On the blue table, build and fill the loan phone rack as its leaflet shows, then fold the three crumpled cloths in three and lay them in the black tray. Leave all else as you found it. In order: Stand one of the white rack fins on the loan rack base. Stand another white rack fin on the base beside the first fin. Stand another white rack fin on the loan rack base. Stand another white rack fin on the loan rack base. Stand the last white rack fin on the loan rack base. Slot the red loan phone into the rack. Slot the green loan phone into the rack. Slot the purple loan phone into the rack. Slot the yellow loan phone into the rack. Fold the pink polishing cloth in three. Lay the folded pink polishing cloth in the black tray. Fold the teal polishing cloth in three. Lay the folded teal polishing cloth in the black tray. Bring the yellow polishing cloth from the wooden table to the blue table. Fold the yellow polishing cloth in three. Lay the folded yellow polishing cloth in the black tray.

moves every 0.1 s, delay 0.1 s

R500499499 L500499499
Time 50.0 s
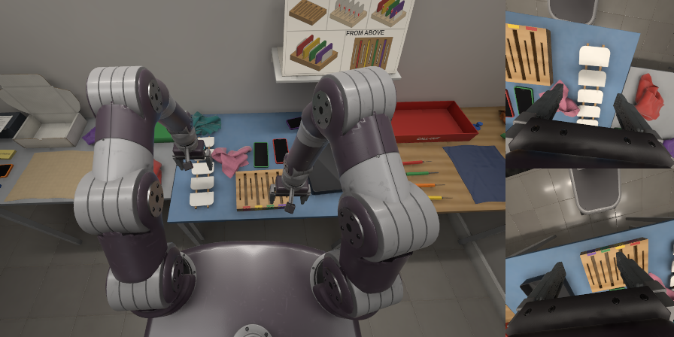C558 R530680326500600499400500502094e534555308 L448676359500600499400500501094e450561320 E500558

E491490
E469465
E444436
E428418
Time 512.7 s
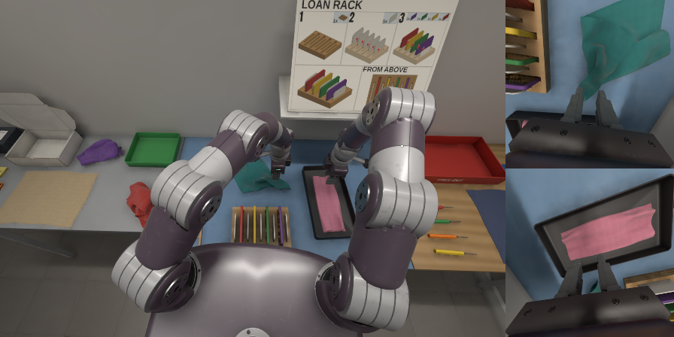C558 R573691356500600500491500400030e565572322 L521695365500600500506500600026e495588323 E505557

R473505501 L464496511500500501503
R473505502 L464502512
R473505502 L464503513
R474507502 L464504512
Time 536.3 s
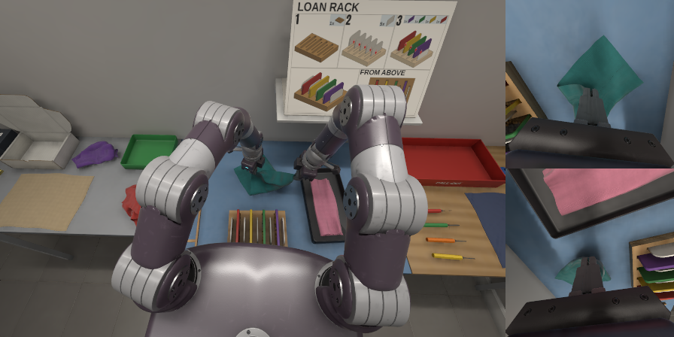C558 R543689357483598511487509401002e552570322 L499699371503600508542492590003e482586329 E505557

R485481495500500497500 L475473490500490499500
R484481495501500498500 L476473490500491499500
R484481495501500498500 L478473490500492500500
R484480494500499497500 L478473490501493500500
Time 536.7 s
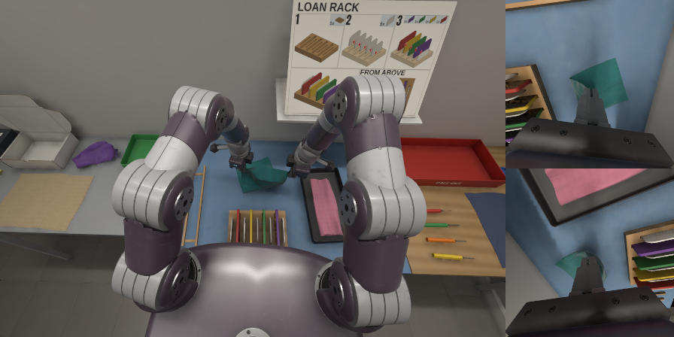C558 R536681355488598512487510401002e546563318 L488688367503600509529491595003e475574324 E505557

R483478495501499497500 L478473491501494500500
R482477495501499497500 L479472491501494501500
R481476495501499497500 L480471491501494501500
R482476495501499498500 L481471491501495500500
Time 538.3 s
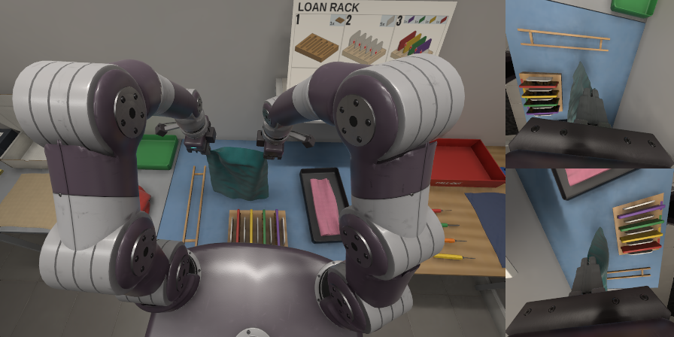C558 R514642350498598519491519402002e534540291 L463642355502598518510482598003e457541292 E505557

R496480497 L495480495501499500500
R497482497501500499500 L496481495502500500500
R497484497 L498483496
R498490498501500500500 L499490497
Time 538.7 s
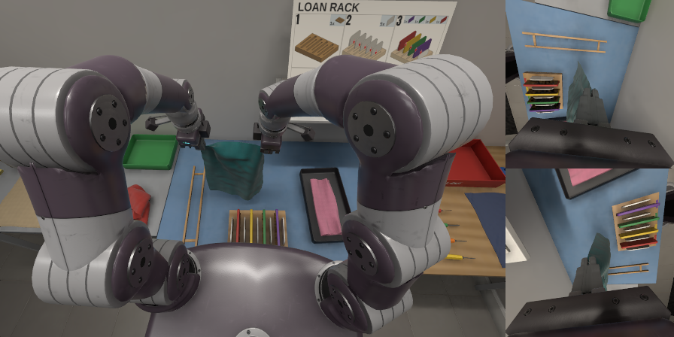C558 R512634349499598520491520402002e535537286 L461634354502598520509480597003e456538285 E505557

R500496499
hold
hold
hold
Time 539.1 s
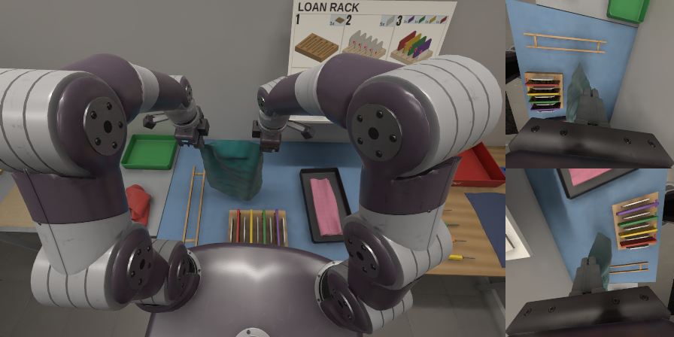C558 R511632349498598521491521403002e536537284 L460633354502598520509480597003e456537284 E505557

hold
R502499498 L502499499
hold
hold
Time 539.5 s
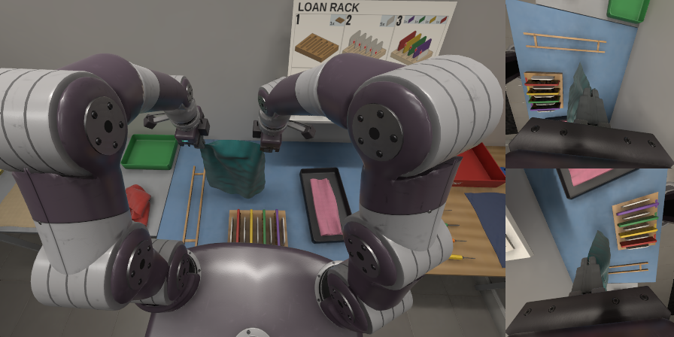C558 R512632349498598521491521403002e536537284 L461633354502598520509480598003e456537284 E505557

hold
hold
hold
hold
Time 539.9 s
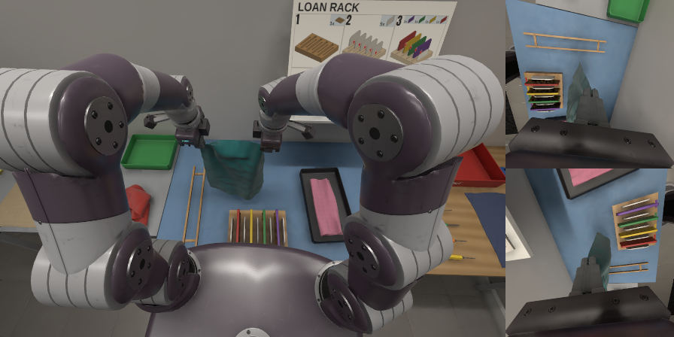C558 R512632349498598521491521403002e536537284 L461633354502598520509480597003e456537284 E505557

hold
hold
hold
hold
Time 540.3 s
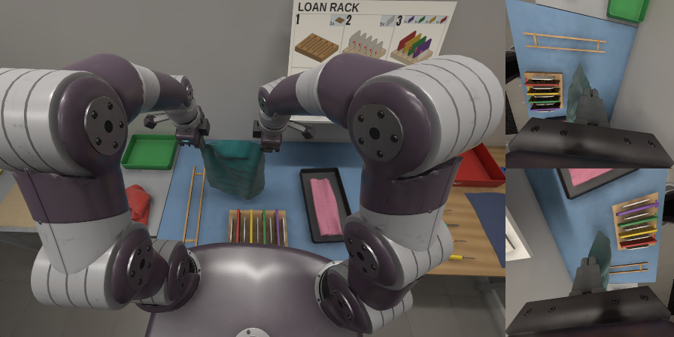C558 R512632349498598521491521403002e536537284 L461633354502598520509480597003e456537284 E505557

hold
hold
hold
hold
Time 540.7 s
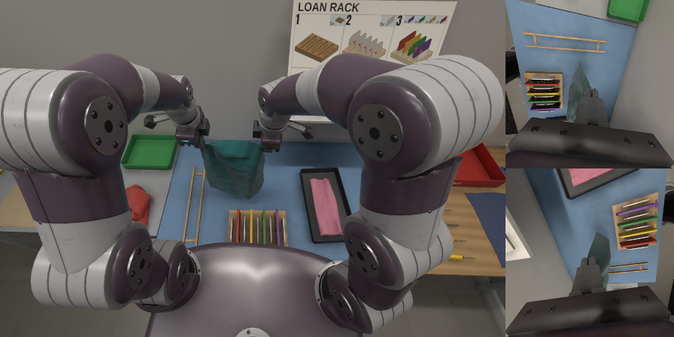C558 R512632349498598521491521403002e536537284 L461633354502598520509480597003e456537284 E505557

hold
hold
hold
hold
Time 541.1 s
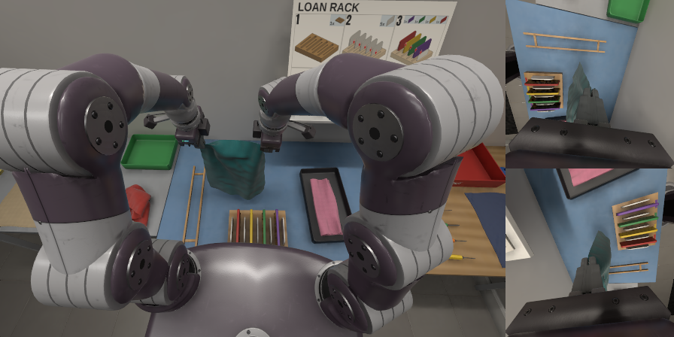C558 R512632349498598521491521403002e536537284 L461633354502598520509480597003e456537284 E505557

hold
hold
hold
hold
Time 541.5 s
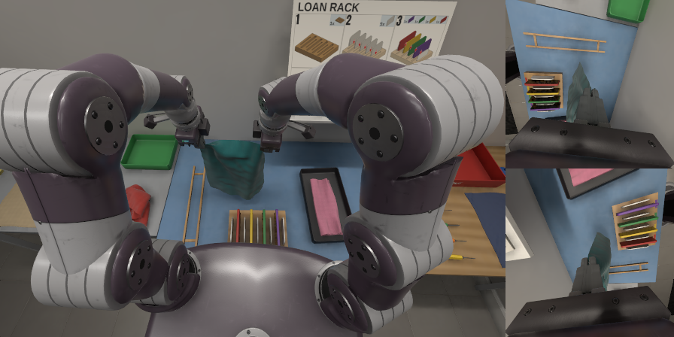C558 R512632349498598521491521403002e536537284 L461633354502598520509480597003e456537284 E505557

hold
R502499499500500499500 L499498498
R504499499499500497500 L497498498499499500500
R505500498498500496500 L496499498
R505500498497500495500 L496499499499499500500
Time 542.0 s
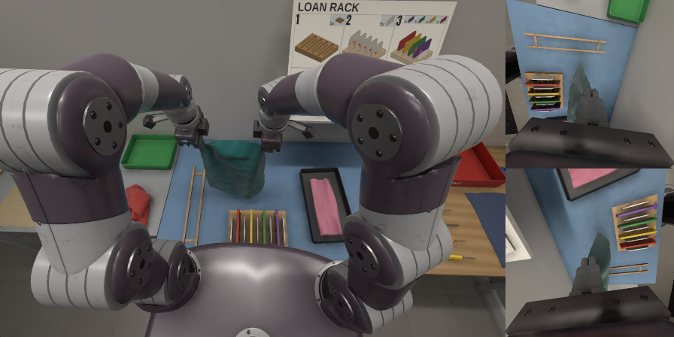C558 R513632349500598520491520402002e536537285 L460632354502598520509480598003e456537284 E505557

R505500499497500495500 L496498499
R504500499498500496500 L497498499499500500500
L498499498
R501499498
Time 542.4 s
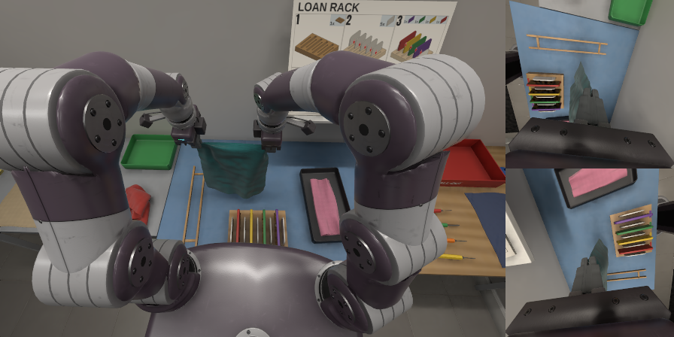C558 R514632349507598516492516402002e534538287 L458632354502598518508482598003e455537284 E505557

hold
hold
hold
hold
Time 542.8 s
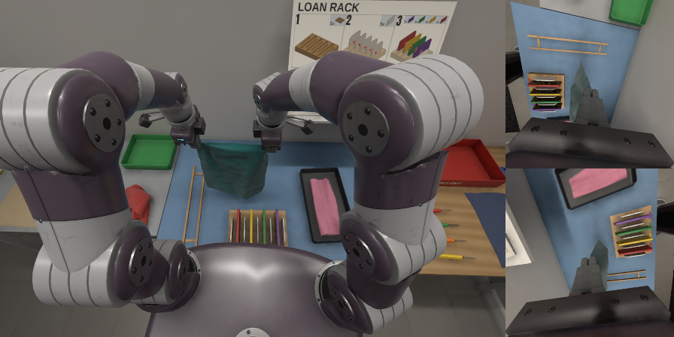C558 R514632349507598516493516402002e534538287 L458632353502598518508482598003e455537284 E505557

hold
hold
R498507495501500501500 L498507496
R496515492501500502500 L496515493
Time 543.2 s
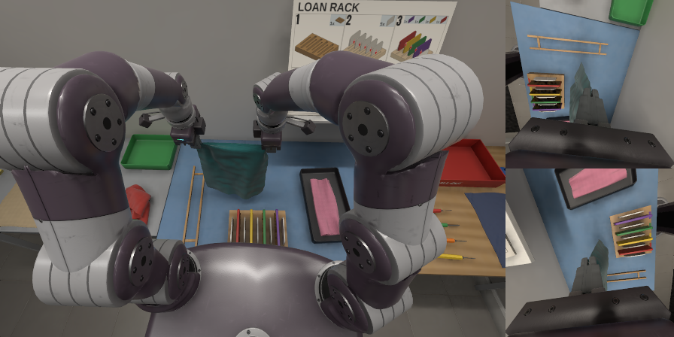C558 R514633349507598516492517402002e534538287 L458633353502598518508482598003e455537284 E505557

R495518492501500503500 L496518493
R494518494502500503500 L496518494
R495517496502500503500 L497517496499500501500
R496516497503500502500 L497516497
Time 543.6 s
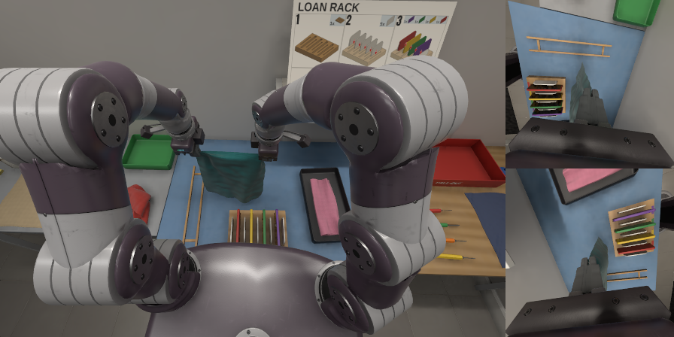C558 R512641346504598518492518402002e533539288 L456641351502598517508483598003e455539287 E505557

R498515499503500501500 L498514499
R500513501504500501500 L500513501501500500500
R501512508506500500500 L501511508502500500500
R502510516508500500500 L502509516503500500500
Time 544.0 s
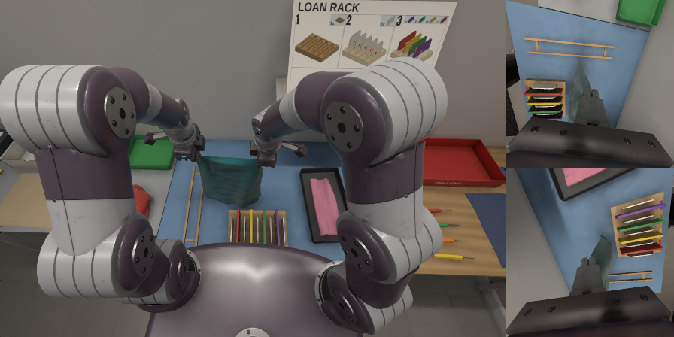C558 R511648347502597523491523403002e531541290 L456648352501598517509483598003e455541291 E505557

R502508524509500499500 L502509524503500500500
R503508529510500499500 L503509529504500500500
R503510530511500499500 L503510529504500499500
R503511528510500500500 L503511528504500499500
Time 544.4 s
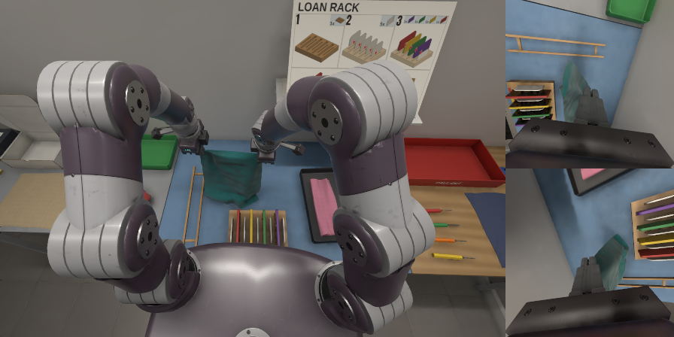C558 R512652358504594535492535407002e529545296 L456652363502598521509479597003e455545300 E505557

R503513526509500500500 L502514526504500500500
R503516525509500499500 L502517524504500500500
R503518525509500499500 L503519524
R503520525508500499500e497525516 L503521524503500500500
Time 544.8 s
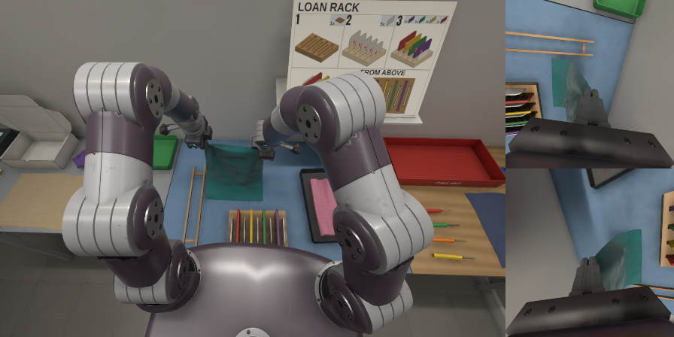C558 R513660369504588547492547412002e528553302 L457660374502597525508475596003e455552310 E505557

R503521525508500500500 L502522524503500500500
R502520523507500500500 L502521521
R502511513 L502512513502500500500
hold
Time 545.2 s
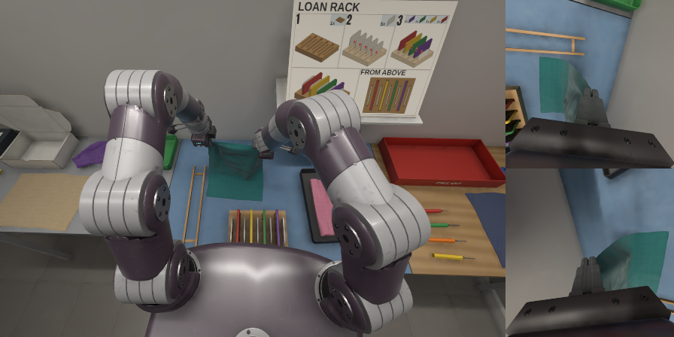C558 R514669379505584554493554416002e526564308 L458669384502596527508473596003e456561319 E505557

hold
hold
hold
L500500500
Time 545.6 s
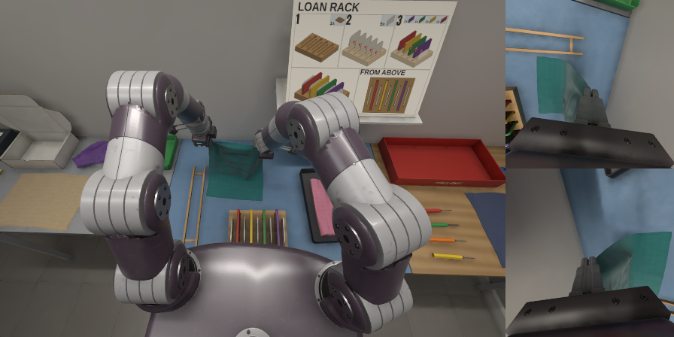C558 R514669380505583555493555417002e527565309 L458669385502596529509471595003e456562321 E505557

R501500501 L500500500
R501499501 L500499500
L500499500
R501499499
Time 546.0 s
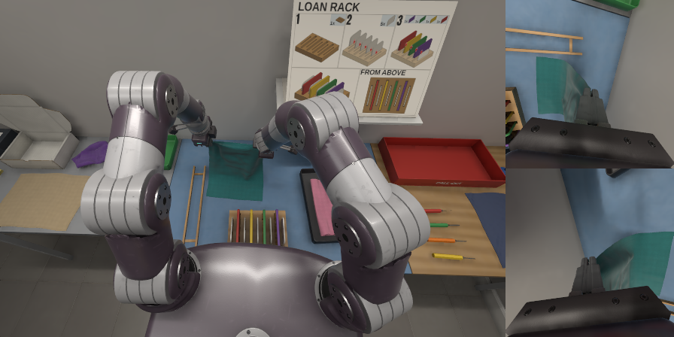C558 R514669380505583555493555417002e527566309 L458669385502596528509472595003e456562320 E505557

hold
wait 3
R502509508502500500500 L501509509501499500500
R502519518504500500500 L502518519502499500500
R502523523504500500500 L502523523503500500500
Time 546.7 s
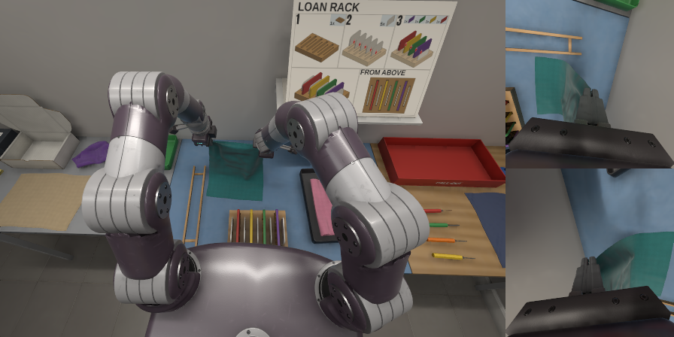C558 R514671382505583556493556417002e527568311 L458671387502596529508471595003e456564323 E505557

R502523523504500500500 L502523523
R502521521504500500500 L502522520503500500500
R503520518504500500500 L502520518503500500500
R502518516 L501518516503500500500
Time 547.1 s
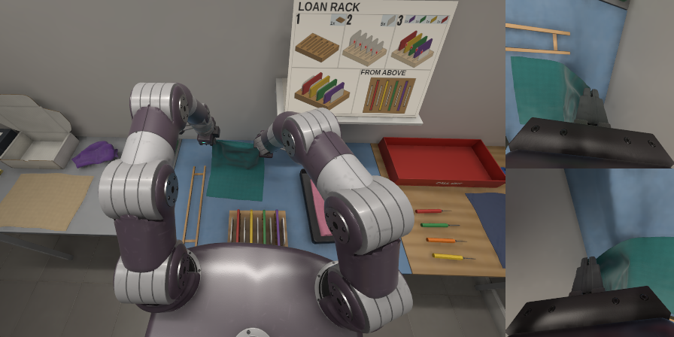C558 R515681391505580560493560420002e526581316 L459682396503595531508469595003e457575329 E505557

R502517514 L501517515
R502516513501500500500 L501516514502500500500
R501515512 L501515512503500500500
R501513510 L501513510
